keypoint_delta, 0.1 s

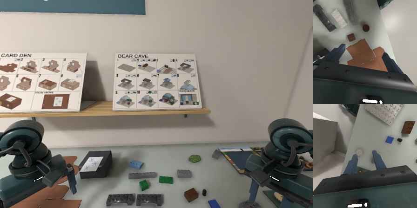R 288 345 234, 0 100 -1, -63 1 77, 45. L -291 349 237, 0 100 0, -62 0 -78, 110. Base. Head 0 16. Camera 501, 0 27 96, 100 0 0

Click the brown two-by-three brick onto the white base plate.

R500500499500500501500500501 L500500500 B523490522
